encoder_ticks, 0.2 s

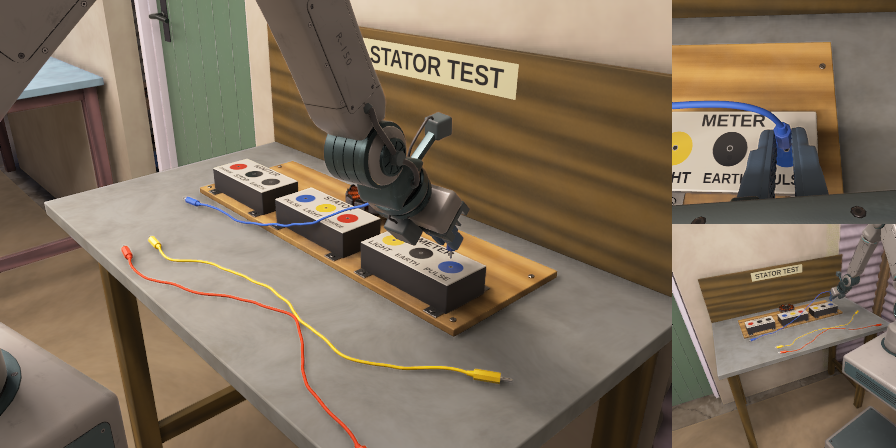R joints 28 39 7 116 -17 -20 3, 634 -188 106, 69 -11 -71, -15 -99 0, 11. Torso joints 567. Base. Camera -66 -541 491, 72 55 -43, 60 -80 -2
2361,2497,2133,3368,1849,1825,2087,11,567,0,0,2048

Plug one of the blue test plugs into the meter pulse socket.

2362,2497,2134,3368,1848,1826,2088,0,567,0,0,2048
